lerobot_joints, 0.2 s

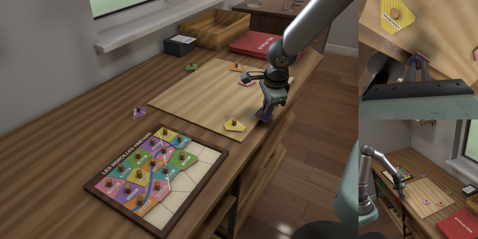R joints -20 14 -16 136 -19 25 -20, 404 -13 45, 12 -20 -97, 65 -72 23, 14. Torso joints 405. Camera 175 723 555, 51 -62 -60, -79 -61 -4
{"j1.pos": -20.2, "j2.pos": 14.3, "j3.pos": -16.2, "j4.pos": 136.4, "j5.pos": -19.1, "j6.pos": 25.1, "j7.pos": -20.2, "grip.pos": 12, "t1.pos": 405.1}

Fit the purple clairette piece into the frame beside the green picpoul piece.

{"j1.pos": -21.8, "j2.pos": 12.4, "j3.pos": -16.9, "j4.pos": 133.7, "j5.pos": -17.3, "j6.pos": 32.2, "j7.pos": -14.9, "grip.pos": 0, "t1.pos": 405.1}
